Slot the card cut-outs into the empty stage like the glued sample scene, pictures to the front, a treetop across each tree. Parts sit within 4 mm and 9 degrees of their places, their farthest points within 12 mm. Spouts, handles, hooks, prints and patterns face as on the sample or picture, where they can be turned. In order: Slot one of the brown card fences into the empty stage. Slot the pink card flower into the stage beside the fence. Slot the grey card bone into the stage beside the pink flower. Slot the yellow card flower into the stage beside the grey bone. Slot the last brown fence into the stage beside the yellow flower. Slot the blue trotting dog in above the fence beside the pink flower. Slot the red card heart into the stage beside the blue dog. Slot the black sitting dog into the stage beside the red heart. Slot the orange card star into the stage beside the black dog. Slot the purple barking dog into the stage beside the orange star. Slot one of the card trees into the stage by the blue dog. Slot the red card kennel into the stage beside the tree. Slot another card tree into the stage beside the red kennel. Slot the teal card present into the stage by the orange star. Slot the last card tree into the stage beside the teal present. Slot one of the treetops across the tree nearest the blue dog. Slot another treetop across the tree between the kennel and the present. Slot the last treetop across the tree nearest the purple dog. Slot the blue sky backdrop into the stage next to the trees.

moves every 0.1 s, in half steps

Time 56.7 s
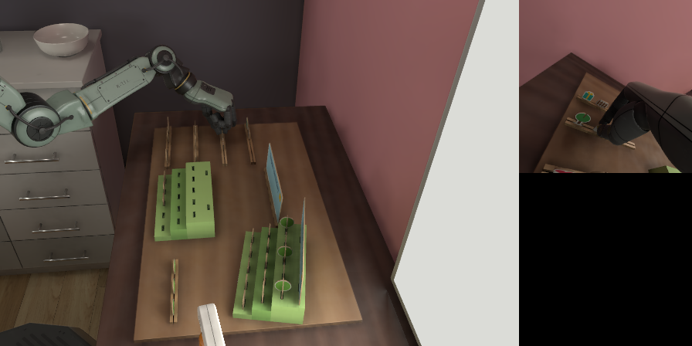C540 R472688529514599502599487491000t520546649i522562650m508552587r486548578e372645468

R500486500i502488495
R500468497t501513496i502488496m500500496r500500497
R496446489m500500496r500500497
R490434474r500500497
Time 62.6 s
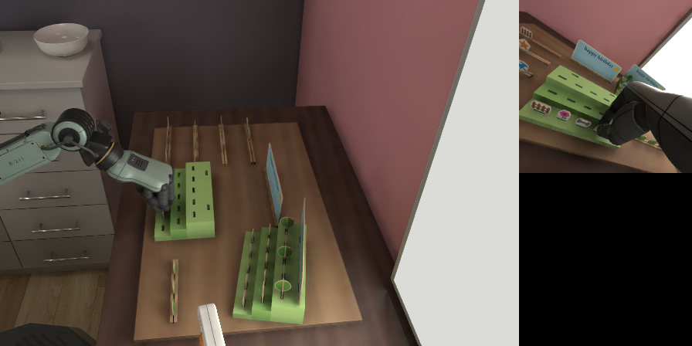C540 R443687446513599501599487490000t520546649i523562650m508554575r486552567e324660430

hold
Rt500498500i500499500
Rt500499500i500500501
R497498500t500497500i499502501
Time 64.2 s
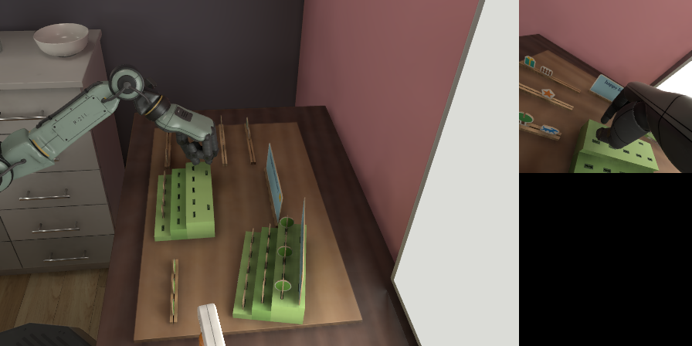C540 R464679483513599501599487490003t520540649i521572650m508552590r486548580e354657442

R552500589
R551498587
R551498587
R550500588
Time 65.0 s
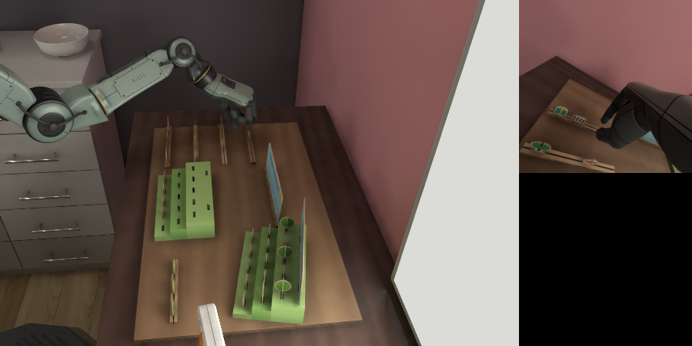C540 R487679522513599501599487491003t520540649i521572650m508552590r486548580e380641467

R536522561
R521528535
R510526513
R502516501
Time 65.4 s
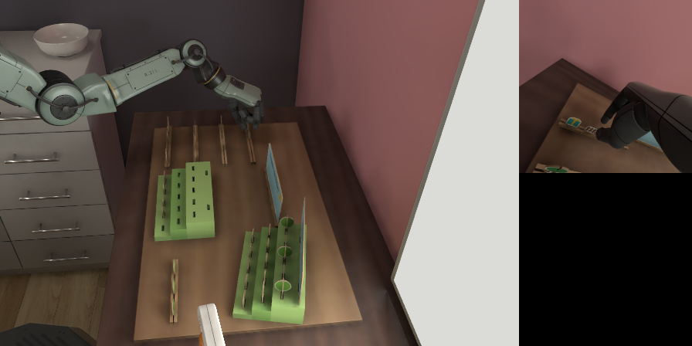C540 R492685529513599501599487491003t520540649i521572650m508552590r486548580e386634473

hold
hold
R501514508t500504500i501496500
R500526516t500505500i501494500
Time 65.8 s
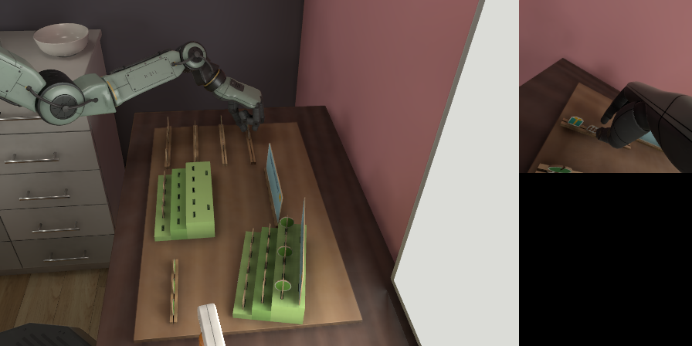C540 R492687530513599502599487491000t520542649i522570651m508552590r486548580e386634474

R498524512t500505500
R499516504t500505500i501494500
Rt500505500i501495500
Rt500505500i500496500
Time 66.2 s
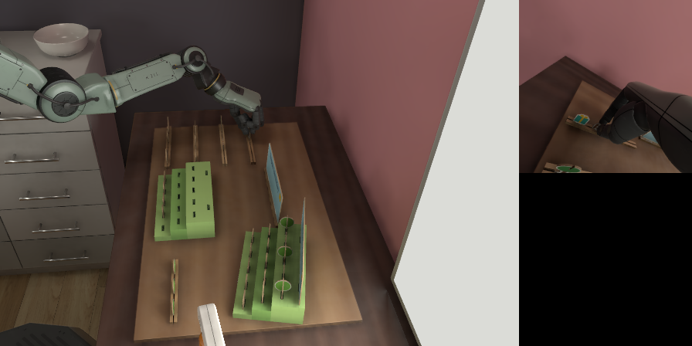C540 R491689531513599502599487491000t520547649i523565651m507552590r486548580e387633475

Rt500503499i500495499
Rt500507497i501491497m500500497r500500498
Rt501512495i502487495m501500496r500500496
R500498500t501513495i502487495
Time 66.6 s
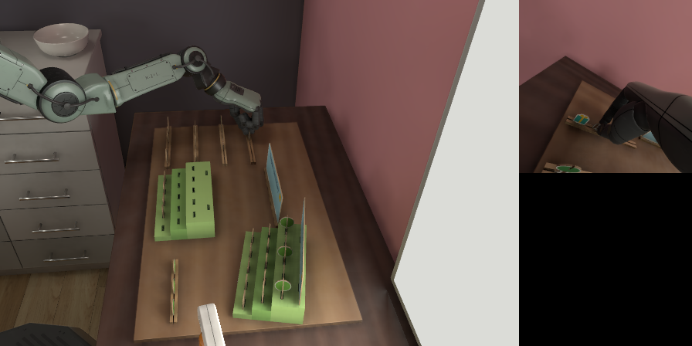C540 R491690531513599502599487491000t519547648i522563650m508552587r486548577e386633475

R500482500t501513495m500500496r500500496
R500464497m500500496r500500497
R494444485t502513496i502487496m500500496r500500497
R484432469m500500496r500501497
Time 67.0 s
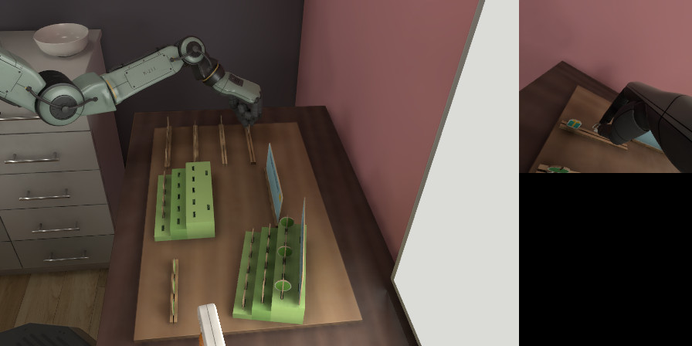C540 R491680529514599502599487491000t519548648i522563651m508552582r486548573e386634474

R472450445
R461478423m500500496r500501497
R455494408
R453498402m500501497r500501497
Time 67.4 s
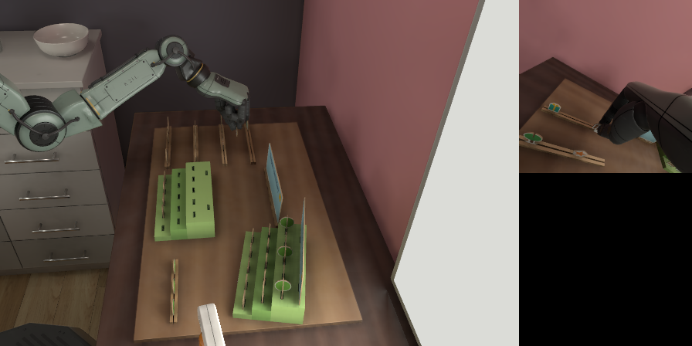C540 R482675512514599502599486491000t519547649i522562650m508552578r486550570e377644463

R451502400
R450502402
R450502402m500501499r500502499
R451502400
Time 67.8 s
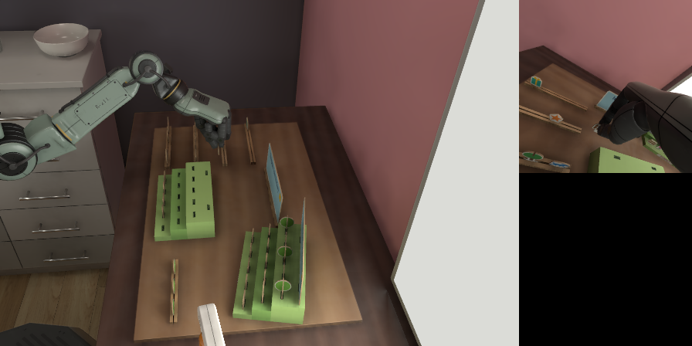C540 R471675490514599502599486491000t519547649i522562650m508554576r486551568e364653450

R451502400
R453502402
R453502402
R450502402
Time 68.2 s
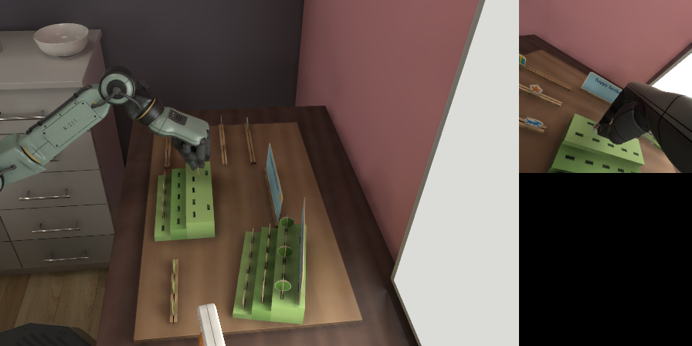C540 R460675469514599502599486491000t519547649i522562650m508554576r486552568e351658439

R450502402
R452502403499498502500
R453502402
R452504403
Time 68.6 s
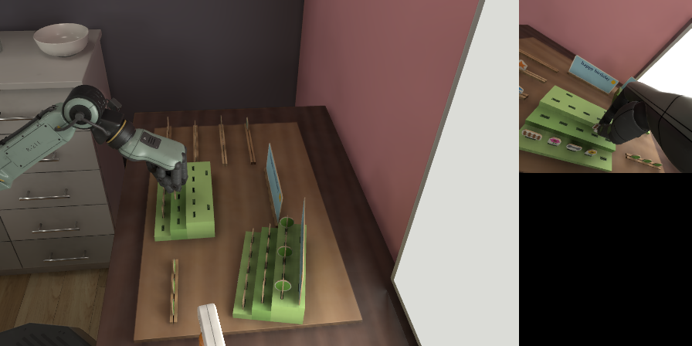C540 R449675447513599502599487492000t519547649i522562650m508554576r486552568e337660432

R459522419
R470544441
R485548468
R496540489
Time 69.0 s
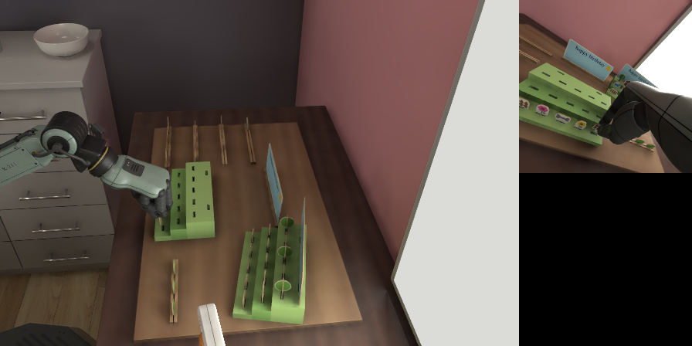C540 R443683436513599502599487492000t519547649i522562650m508554576r486552568e325660431

R500524497
R500508500
hold
hold
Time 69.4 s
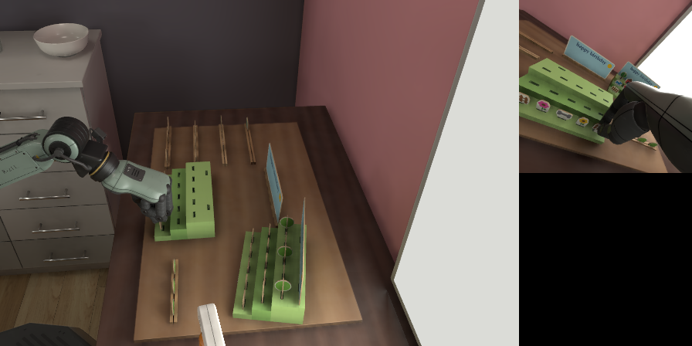C540 R443685436513599502599487492000t519547649i522562650m508554576r486552568e324660431

R503500500500504500500
R506502499500506500500
R504502501
hold
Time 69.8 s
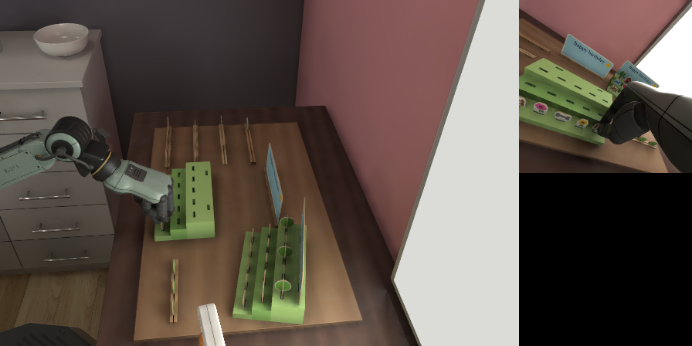C540 R444686436513599501599487489000t519547649i522562650m508554576r486552568e325660431

hold
R500504500
R501508498
hold
hold
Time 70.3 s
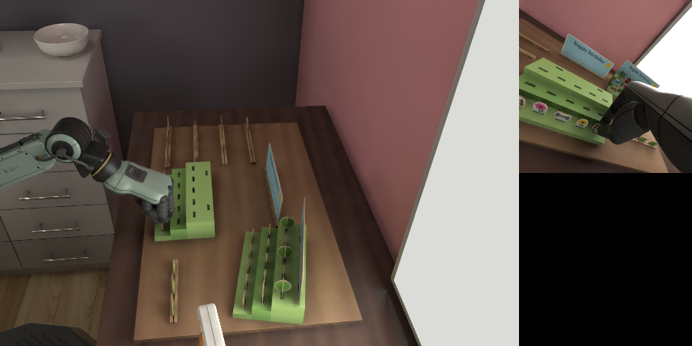C540 R444686436513599501599487489000t519547649i522562650m508554576r486552568e325660431

R499500502t503514495i502489496
R496496502
R496496502
hold
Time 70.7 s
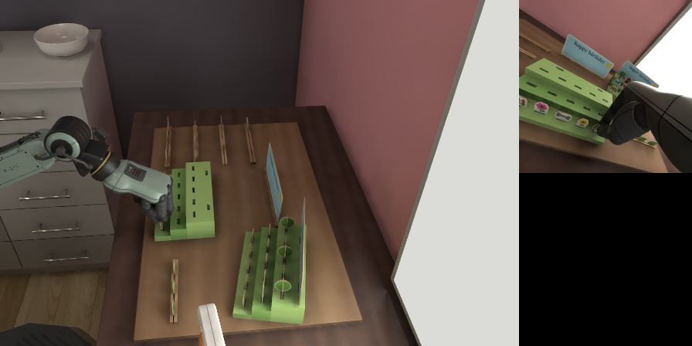C540 R444685436513599501599487489000t520546649i523560650m508554576r486552568e324660431

Ri501492497
hold
R503500500
R504504498
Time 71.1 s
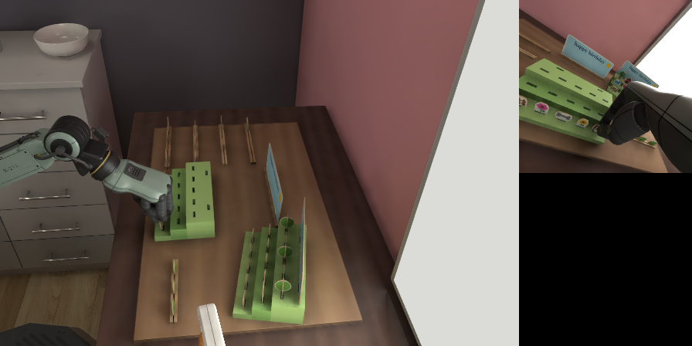C540 R444685436513599501599487489000t520546649i523560650m508554576r486552568e325660431

R504506498
R502504497
hold
R500504500
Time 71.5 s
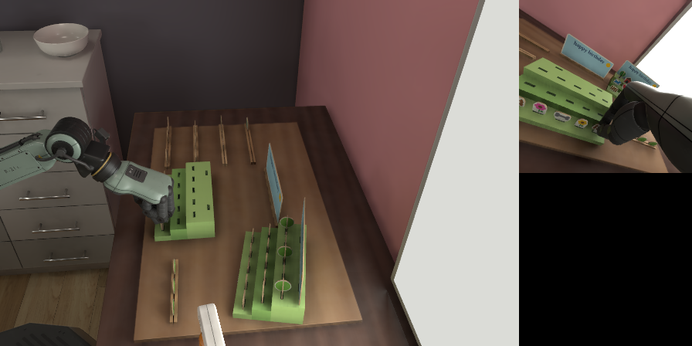C540 R444686436513599501599487490000t520546649i523560650m508554576r486552568e325660431

hold
R500502500
R497498500
R496496502
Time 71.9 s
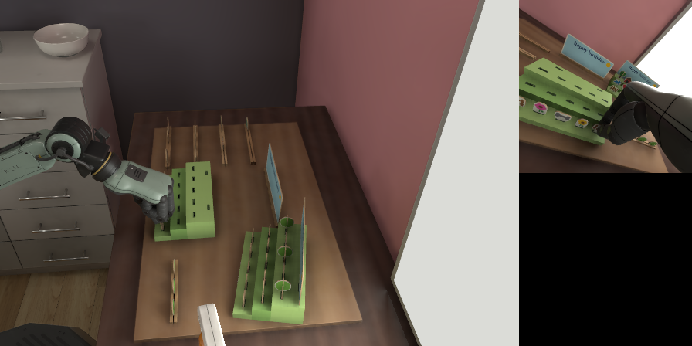C540 R444686436513599501599487489000t520546649i523560650m508554576r486552568e325660431

hold
hold
R500498500
hold
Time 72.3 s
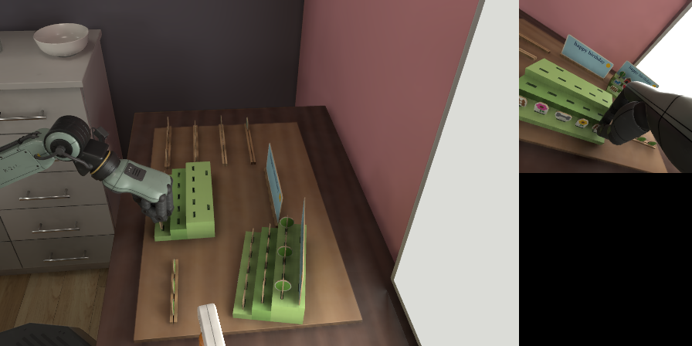C540 R444685436513599501599487489000t520546649i523560650m508554576r486552568e325660431

hold
hold
R500504500
R501508498
R501506498t503516495i501493498
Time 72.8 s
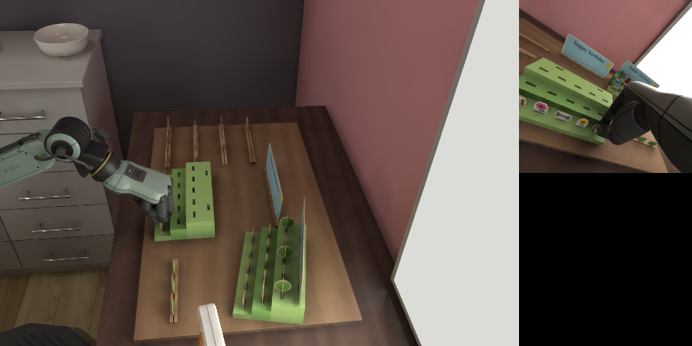C540 R444686436513599501599487489000t520546649i523560650m508554576r486552568e325660431

hold
hold
R500500500i501491497
R499496502
